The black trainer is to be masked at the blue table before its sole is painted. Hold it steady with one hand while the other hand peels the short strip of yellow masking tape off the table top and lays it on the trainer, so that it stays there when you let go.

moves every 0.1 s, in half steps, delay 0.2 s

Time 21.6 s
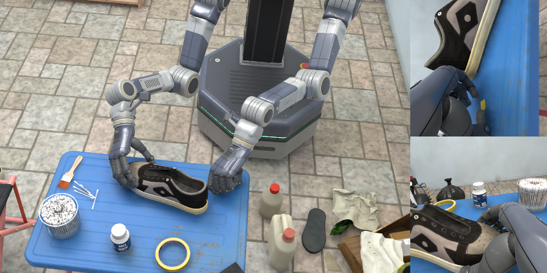C550 R468756429556567451453477415075t516501624i521591625m504591626r487589622l473589609e492766531 L525766422515590459583511554011t518472606i518435608m506457575r490460566l478461559e592744508

hold
L499502502
L499500502
L499498502
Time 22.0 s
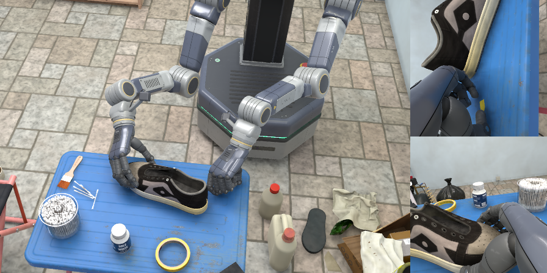C550 R468756429556567451453478415075t516501624i521591625m504591626r487589622l473589609e492766531 L525766422518590461583508556011t517472606i518435608m506457575r490460566l478461559e590742508

hold
L497496501t502499501
hold
L497496501
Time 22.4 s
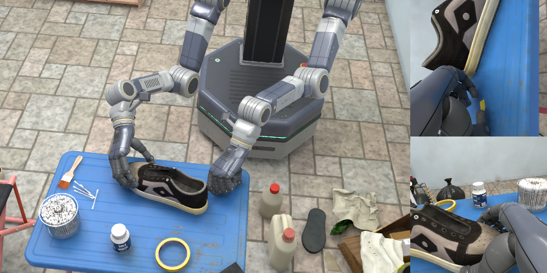C550 R468756429556567451453478415075t516501624i521591625m504591626r487589622l473589609e492766531 L525766422518590461583508556011t517472606i518435608m506457575r490460566l478461559e590742508

Lt501498499
hold
Lt501497499
Lt501497499
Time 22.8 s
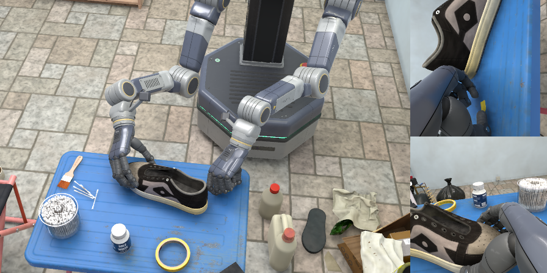C550 R468756429556567451453478415075t516501624i521591625m504591626r487589622l473589609e492766531 L524766422518590461583508556012t517473607i518435608m506457575r490460566l478461559e590742508

hold
Lt501497499
hold
L498496499
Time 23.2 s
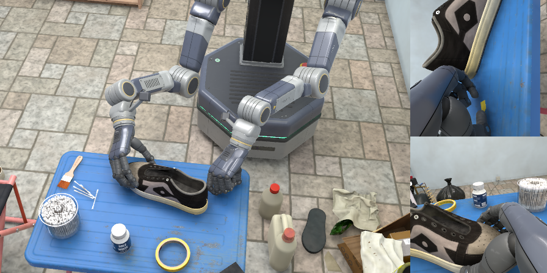C550 R468756429556567451453478415075t516501624i521591625m504591626r487589622l473589609e492766531 L524766422518590461583508556012t517473607i518435608m506457575r490460566l478461559e590742508

L498494499t502497499
L497496501
L497496501
hold
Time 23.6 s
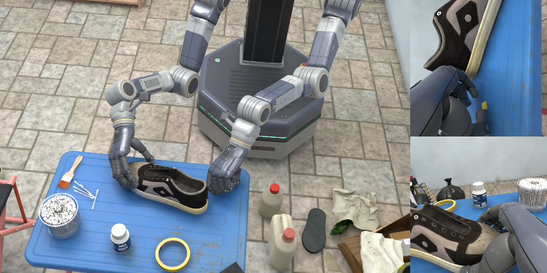C550 R468756429556567451453478415075t516501624i521591625m504591626r487589622l473589609e492766531 L524765422518590461583508556009t518470606i518435608m506457575r490460566l478461559e590741508

Lt500501500
L502496501t499502501
hold
hold
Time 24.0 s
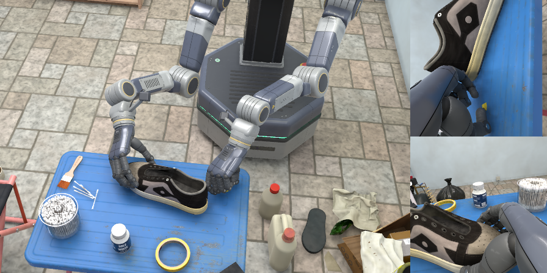C550 R468756429556567451453478415075t516501624i521591625m504591626r487589622l473589609e492766531 L523765422518590461583508556009t519470606i518435608m506457575r490460566l478461559e589741508

Rt502515500i500492500m500496499r499497500l500499500
hold
hold
hold
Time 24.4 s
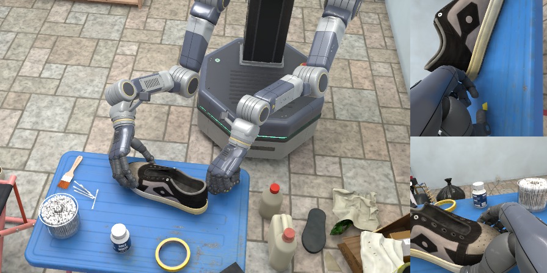C550 R468756429556567451453478415075t516501624i521591625m504590625r487589622l473588609e492766531 L524765422518590461583508556011t518471607i518435608m506457575r490460566l478461559e589741508

hold
hold
L502496501
hold
hold
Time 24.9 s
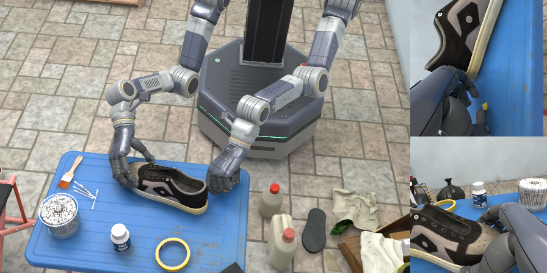C550 R468756429556567451453478415074t516501624i521590625m504590625r486588622l473588609e492766531 L524765422518590461583508556011t518471607i518435608m506457575r490460566l478461559e589741508

hold
hold
L503502503501498496500t500498500i500501500
L506504506504496495500t500493498i501506498m500500498r500500499
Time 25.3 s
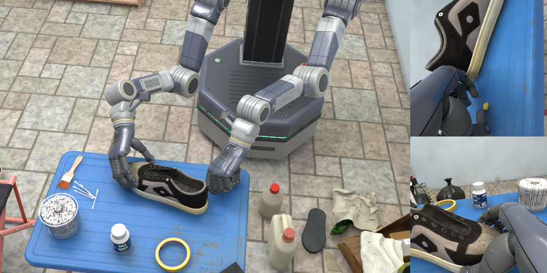C550 R468756429556567451453478415074t516501624i521590625m504590625r486588622l473588609e492766531 L524764422518590461583508556011t518471607i518435608m506457575r490460566l478461559e589741508

Lt500497500i500503500m500499500r500500501
L503498503501500498500t500496498i500505498m500500499r499500500
L502498501t501489495i502511495m500500497r500500498l501500498
Lt502482490i503517490r500500497
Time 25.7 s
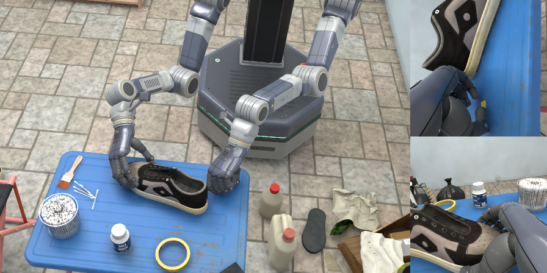C550 R468756429556567451453478415074t516501624i521590625m504590625r486588622l473588609e492766531 L524765422521590463582505557005t518467606i518438607m506457573r490460565l478461559e589740508

Ri500492501r501497500 Lt502486493i503512494m500500497r500500497l501500497
Lt499508504i498492505m500500503r500500502l500500502
Lt499510505i498491505r500500502l500500502
Lt499511505i498490505m500500502r500500502
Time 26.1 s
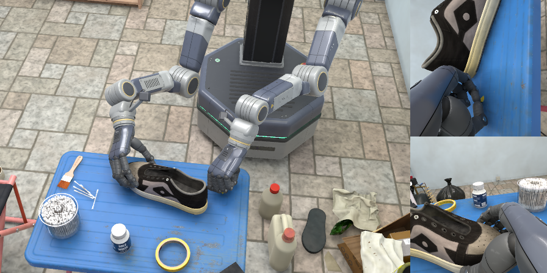C550 R468756429556567451453478415074t516501624i521591625m504590625r487588622l473588609e492766531 L524765422521590463582504557000t518459603i520446604m506457570r490460563l479461557e589739507

Lt499505502i500503501m500500501r500500501l500500501
L507498504t500500499
L510498508i501507499
Li501506499
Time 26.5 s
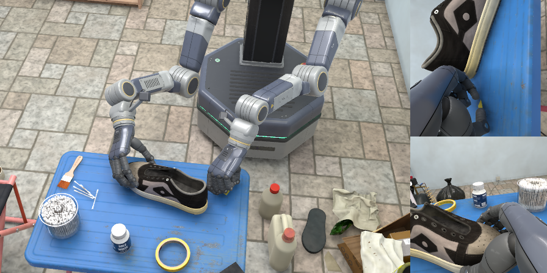C550 R468756429556567451453478415074t516501624i521591626m504590625r487588622l473588609e492766531 L524765422521590463582504557007t517469608i518438609m506457573r490460565l479461559e589740507

Li500504499
L501498503t500496499i500503498r500500499
Lt501494498i501503498m500500497r500500497l501500497
Lt500496499
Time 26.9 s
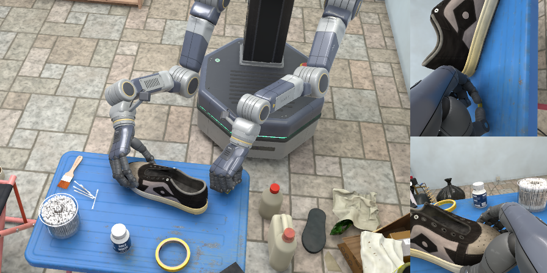C550 R468756429556567451453478415074t516501624i521591626m504590625r487588622l473588609e492766531 L526765423521590463582504557001t518468606i519447608m506457574r490460566l479461559e590741508

Lt500498499m500500497r500500497
Lt500498500i500502500m500500497r500500497l500500498
Lm500500497r500500497l500500498
Lt500497500i500502500m500500497r500500497l500500498
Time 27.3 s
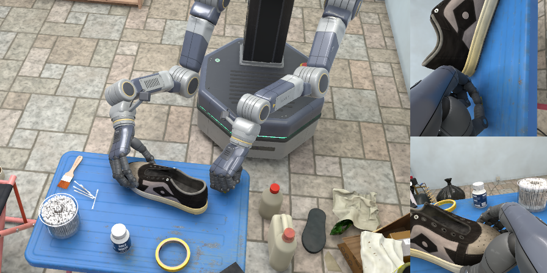C550 R468756429556567451453477415074t516501624i521591626m504590625r487588622l473588609e492766531 L526765423521590463582504557000t518463605i520449606m507457571r490460563l479461557e590741508

Lt500497499i500503499m500500497r500499498l500499498
Lt500496499m500500497r500499498
Li501504498m500499498l500499498
Lm500499498r499499498
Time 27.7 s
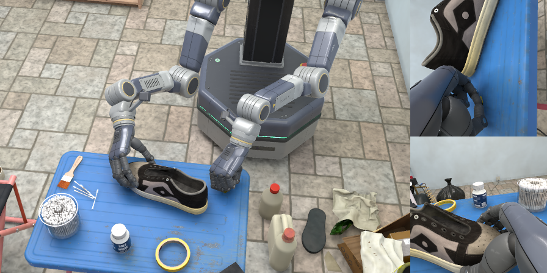C550 R468756429556567451453477415074t516501624i521591626m504590625r487588622l473588609e492766531 L526765423521590463582504557000t518462605i519450607m507457567r490460559l479460554e590741508

Lt501495498i501504498m500499498l500499498
Lm500499498
Li500504498r500499499l500499499
Li500505497
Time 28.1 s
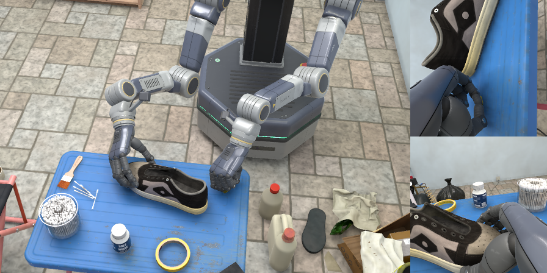C550 R468756429556567451453477415074t516501624i521591626m504590625r487588622l473588609e492766531 L526765423521590463582504557000t518461606i520451607m507456564r490459557l478459552e590741508

Lt501494497r500499499
Lr500499499
hold
L499496502497502503500
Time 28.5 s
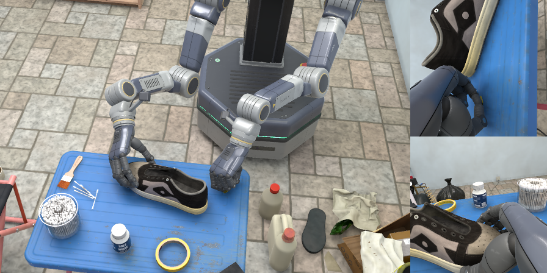C550 R468756429556567451453478415074t516501624i521591626m504590625r487588622l473588609e492766531 L526765423521590463582504557000t518461606i519451607m507455563r490458556l478458551e590741508

L499492502496502507500i501506497
L500490500496502505500
L498488499497502503500t501493497
Li500506496
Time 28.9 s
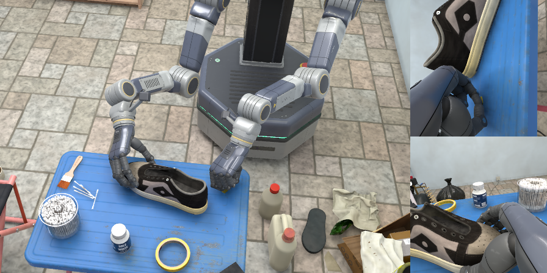C550 R468756429556567451453478415074t516501624i521591626m504590625r487588622l473588609e492766531 L525765423519590461582507556000t518461606i520451607m507455563r490457556l478458551e591743508

L502496501
Li500504497
Lt501492496
hold
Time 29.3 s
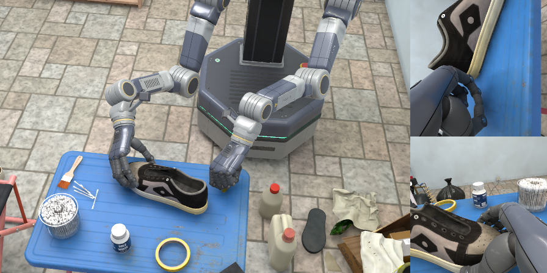C550 R468756429556567451453478415074t516501624i521590626m504590625r487588622l473588609e492766531 L525763423517590460583509555000t518461606i521451607m507455563r490457556l478458551e591743508

hold
L500496500499502502500
L498494499499502504500t501494497i499506497
L496492501497502503500t501495497i498504497
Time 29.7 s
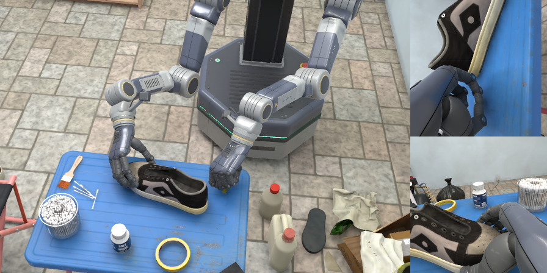C550 R468756429556567451453477415074t516501624i521590626m504590625r487588622l473588609e492766531 L525763423517590460583509555000t518460606i522451607m507455563r490457556l478458551e591743508

L492492499497502503500i499503498
L490492499t501495498
L492494497499500502500t501496498
L496496499
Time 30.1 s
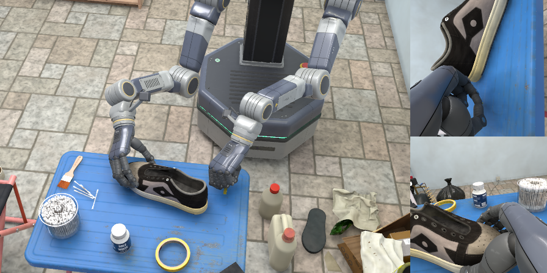C550 R468756429556567451453477415074t516501624i521590626m504590625r487588622l473588609e492766531 L524762422514590458583512554000t517460606i519450607m507455563r490457556l478458551e591743508

hold
Li501503498m500500501r500500501
Ll501500501
Rt501515500m501497500r500497500
